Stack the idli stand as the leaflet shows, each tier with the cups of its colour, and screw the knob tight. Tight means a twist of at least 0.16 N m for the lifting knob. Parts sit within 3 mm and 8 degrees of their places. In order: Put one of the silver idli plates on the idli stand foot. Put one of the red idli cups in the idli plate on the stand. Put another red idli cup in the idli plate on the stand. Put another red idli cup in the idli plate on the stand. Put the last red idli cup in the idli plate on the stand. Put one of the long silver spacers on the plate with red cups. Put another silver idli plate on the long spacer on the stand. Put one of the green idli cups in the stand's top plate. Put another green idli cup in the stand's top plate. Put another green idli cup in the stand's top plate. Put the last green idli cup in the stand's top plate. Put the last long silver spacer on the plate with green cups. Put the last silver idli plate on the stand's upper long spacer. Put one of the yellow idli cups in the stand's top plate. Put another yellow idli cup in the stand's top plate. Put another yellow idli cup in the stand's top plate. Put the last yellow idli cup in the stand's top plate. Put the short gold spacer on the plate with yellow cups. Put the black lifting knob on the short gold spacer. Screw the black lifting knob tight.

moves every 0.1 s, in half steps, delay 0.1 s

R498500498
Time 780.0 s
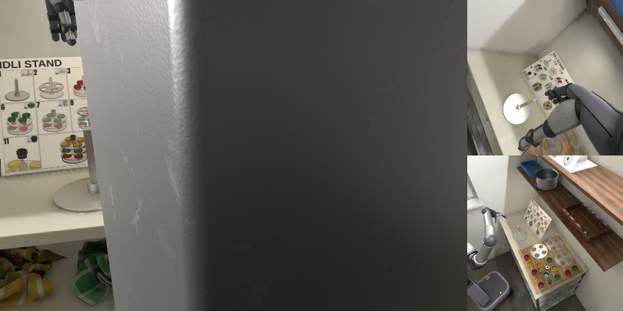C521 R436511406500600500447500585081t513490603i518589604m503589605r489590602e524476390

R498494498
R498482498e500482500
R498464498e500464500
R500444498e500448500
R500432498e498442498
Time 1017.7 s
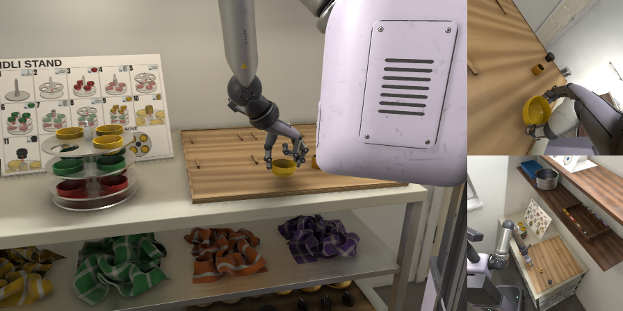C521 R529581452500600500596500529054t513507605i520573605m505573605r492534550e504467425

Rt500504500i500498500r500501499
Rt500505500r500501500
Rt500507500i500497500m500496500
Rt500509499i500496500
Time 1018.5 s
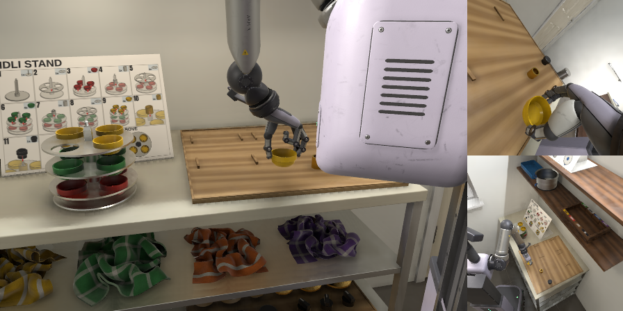C521 R528576452500600500595500531054t513507604i520573605m505573605r492535549e509461423

R384404476500432500500t500503500i500499500m500498500e555436424
R357408472500414500500r500500502e547450424
R339420470500404500500t500503500r500499503e532464433
R329430468500398500500m500498500e522478452
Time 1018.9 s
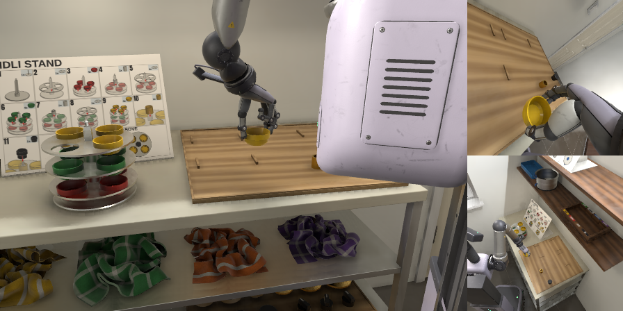C521 R510561449500600500577500563055t513506604i520574605m505573605r492535550e517452412

R323438465500396500500e513486468
R321444465500394502500e505494485
R319450464500394502500t500504500e496502499
R318458464500392502500e487510514
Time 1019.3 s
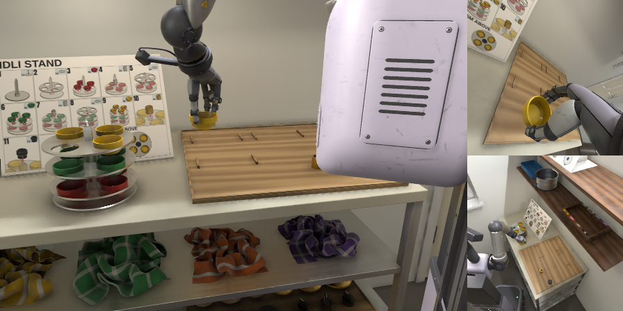C521 R482551444500600500530500595055t513506604i520574605m505573605r492534552e519449406

R315464465500392500500e478518528
R315470465500390502500e469526541
R313476465500390502500e460538555
R315488465500388502500e451552567
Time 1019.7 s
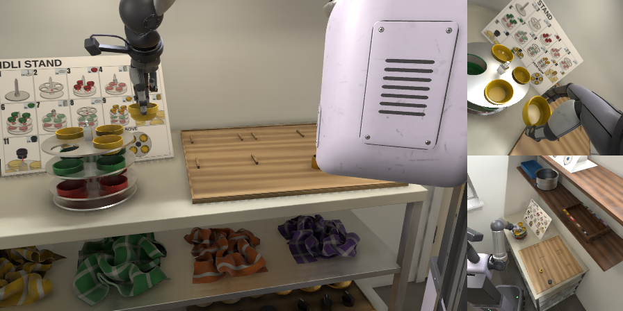C521 R452546438501600500470500595055t513506604i520574605m505573605r492534552e516451409

R315504465500388502500e439574579
R338528472500402502500e433586574
R377556480499428504500
R426562491499456504500
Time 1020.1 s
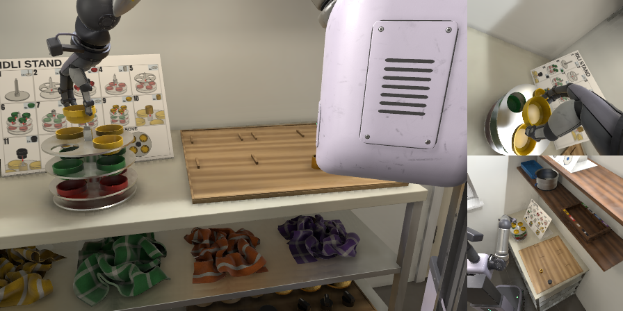C521 R424546432501600500422501563055t513506604i520574605m505573605r492534552e508461420

R464546495
R488524498500490502500
hold
hold
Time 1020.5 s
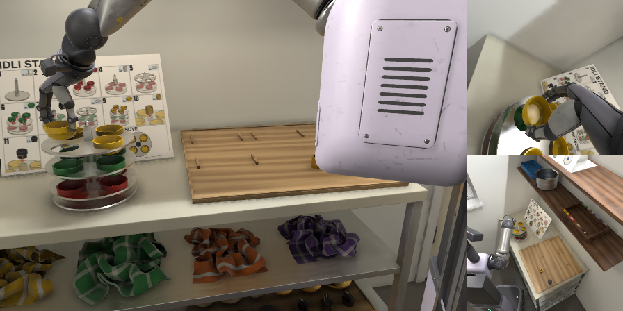C521 R417554432500600500414500551055t513506604i520574605m505573605r492534552e501470424

hold
hold
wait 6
R502496498t501504500i499498500
hold
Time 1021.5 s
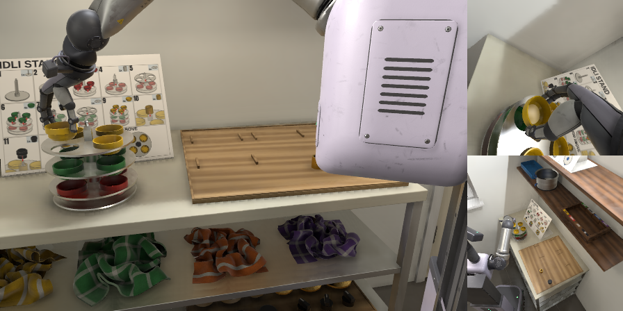C521 R417554432500600500414500551055t513506604i520574605m505573605r492534552e501470424

hold
hold
R503518496502500500500
R503538495504500501500
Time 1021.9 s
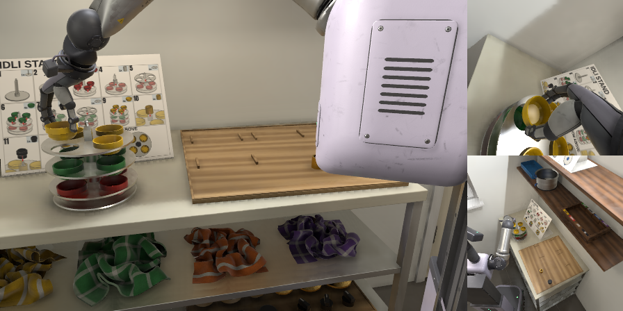C521 R417554432500600500414500551055t513506604i520574605m505573605r492534552e501470424

R503550495
R501546496
R502532498
hold
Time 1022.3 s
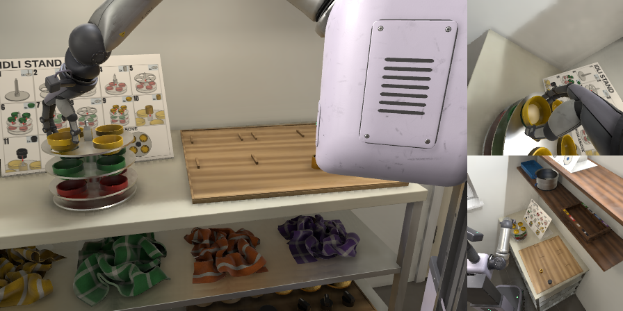C521 R417560432500600502414499551055t513506604i520574605m505573605r492534552e498472422

R502504498
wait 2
Rt500502500i500499500m500499500
R500496498t499500500i500499500m500499500
Rt500498500i500502500m500502500
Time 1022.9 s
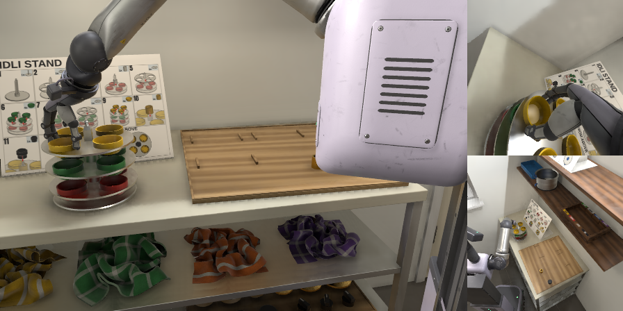C521 R417563432500600502414499551055t513506604i520574605m505573605r492534552e498473421

R502488498t500497500i500503500m500503500
R502460498t500496500i500505500m500505500
R510432500500506500500t500494500i500505500m500505500r500500501
R545420509500536498500i500503500r500500502e543440482
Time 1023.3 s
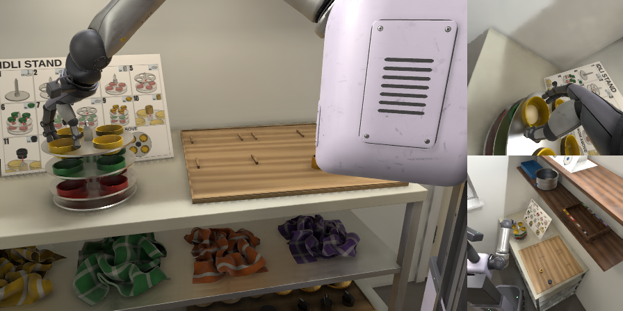C521 R417561432500600502414499551061t513503604i520577605m505576605r492534552e498472422

R590426519500568498500r500500502e549424453
R632452532500598498500r500500502e549422433
R655476539502614498500
R668500545502620498500
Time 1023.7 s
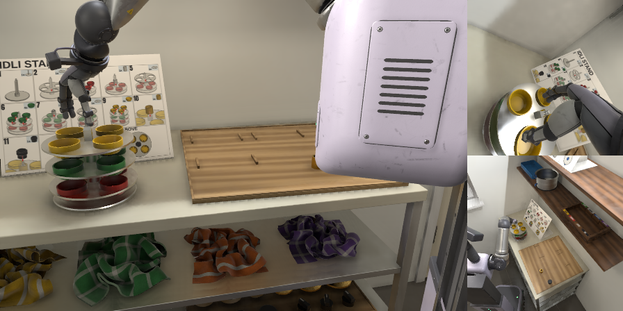C521 R428550434501600501432500573069t513499604i520580605m505580605r492534554e505462417

R669512550502620498500
R671520550500616498500e523476478
R669524550500612498500e520482490
R670528548500606498500e518488502
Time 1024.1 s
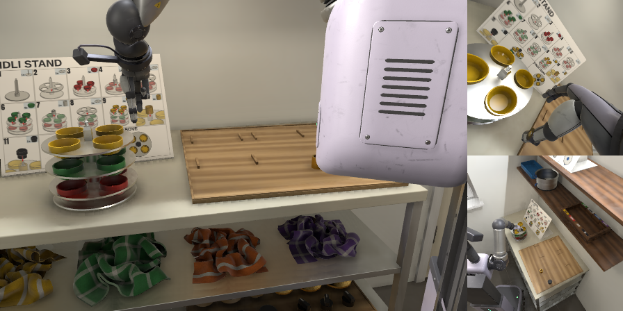C521 R454551442501600500490500600069t513498604i520580605m505580605r492534555e511455410

R669530550500602498500e517492516
R669534552500596498500e517496526
R667536551500592498500e517498536
R667538551500588500500e515502544
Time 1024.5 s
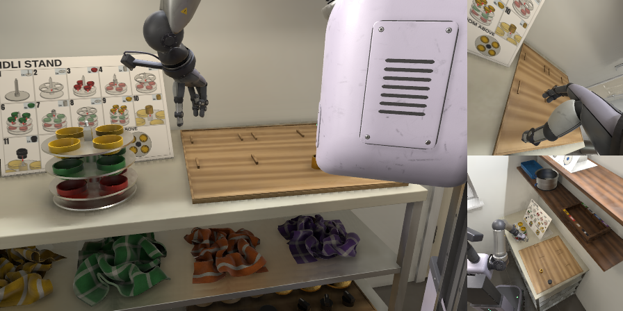C521 R481555450501600499545500589069t513498604i520580605m505580605r492534555e514453412

R665540551500584500500
R665542551502578500500
R663544552502572498500
R661544552502568498500e516524569
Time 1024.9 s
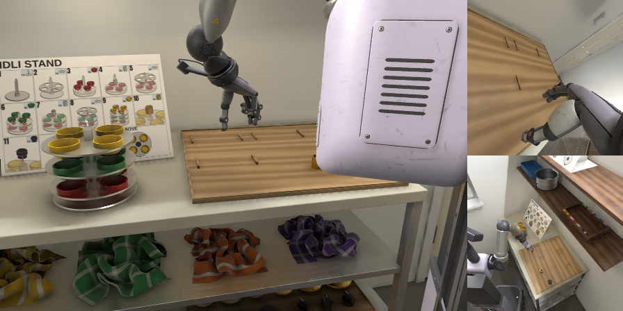C521 R508562459500600498581501559069t513498604i520580605m505580605r492534555e517453420

R661546552502562498500e519530575
R661550552502558498500e522538582
R654554553502552498500e526546589
R637556547502544498500e525552585
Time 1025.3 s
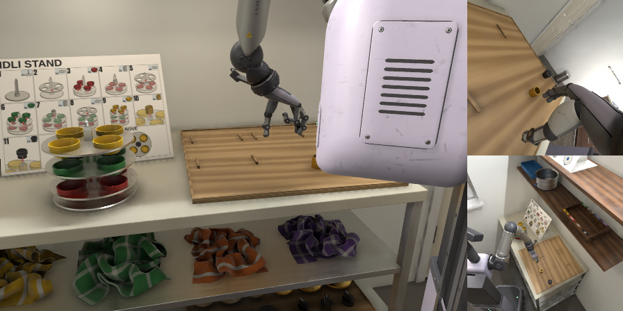C521 R533570468500600499597501526069t513498604i520580605m505580605r492534555e521458432

R612554540502534498500e521552574
R573538523
R538520512502510498500
hold
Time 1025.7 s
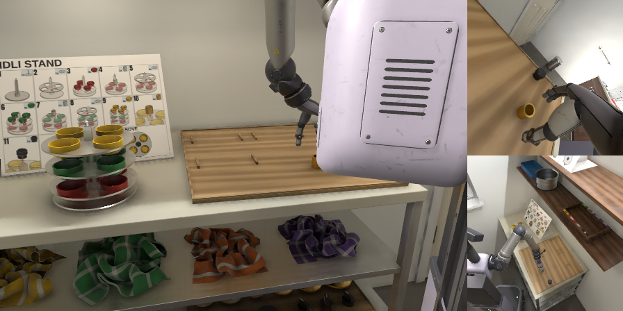C521 R553578475500600499600500505069t513498604i520580605m505580605r492534555e525466444

hold
hold
hold
hold
hold
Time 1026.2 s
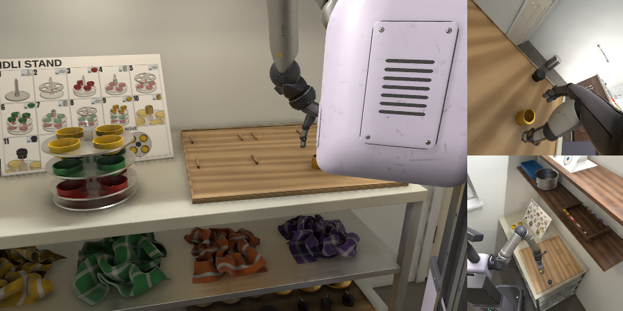C521 R555579476500600500600500503069t513498604i520580605m505580605r492534555e525467445

hold
R496498497
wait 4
R498518500t500510500i500491500m500492500
R498538500t500505501i500498500m500498500
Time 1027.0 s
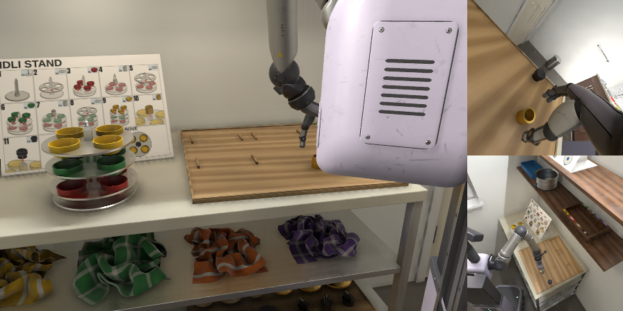C521 R554579475500600500600500503069t513498604i520580605m505580605r492534555e524467445

R498552500t500516500i500493500m500493499r500500499
R500552498t500504500m500495500r500500501
R500536498r500500501
Rt500503499i500498500
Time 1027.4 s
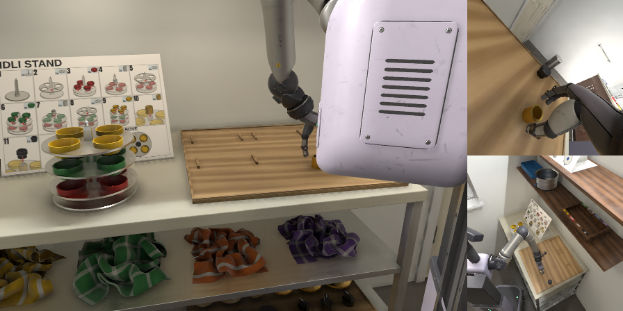C521 R554586476501600500600499503049t513511605i520572605m505572605r492534555e522473449

Rt501518498i500492500m500492499r500500498
Rt500505500i500497500m500497500r500500499
Rt499495500i501500500m500500501r500499500
Ri500502500m500502501r500500501
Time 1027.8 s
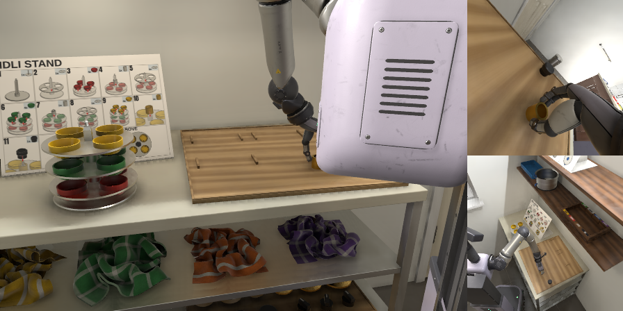C521 R554589476500600500600500503034t513520604i520566605m505566605r492534554e521475450

Rt500494500
Rt500504500i500495500m500495499
R498500498t500512500i500488500m500487499
Rt500512500i500488500m500488500
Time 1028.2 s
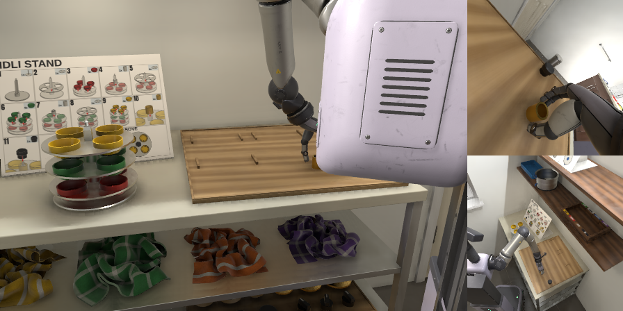C521 R554589476500600500600500503043t513512604i520567605m505567605r492534555e521475450

Rt500503500i500498500m500499500
Rt501509498i499497499m500498499r500500498
Rt502516496i499494498m500494497
Rt502518495i499491498m500491497r500500497
